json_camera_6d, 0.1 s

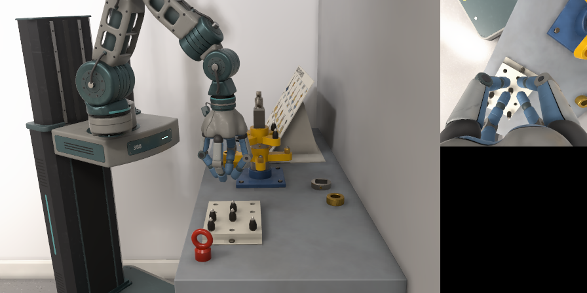R 14 62 1103, 4 95 30, 95 6 -30, 26, tips 0 -22 157, 22 0 158, 0 22 158, -22 0 158. Base. Camera 482, -4 -96 -29
{"arm": {"position": [0.014, 0.062, 1.103], "rotation": [0.306, -0.294, 0.905, 0.951, 0.056, -0.304], "gripper": 0.026, "thumb": [0.000, -0.022, 0.157], "index": [0.022, 0.000, 0.158], "middle": [0.000, 0.022, 0.158], "ring": [-0.022, 0.000, 0.158]}, "base": [0.000, 0.000, 0.000]}

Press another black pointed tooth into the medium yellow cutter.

{"arm": {"position": [0.026, 0.097, 1.074], "rotation": [0.315, -0.289, 0.904, 0.948, 0.051, -0.314], "gripper": 0.026, "thumb": [0.000, -0.022, 0.157], "index": [0.022, 0.000, 0.158], "middle": [0.000, 0.022, 0.158], "ring": [-0.023, 0.000, 0.158]}, "base": [0.000, 0.000, 0.000]}
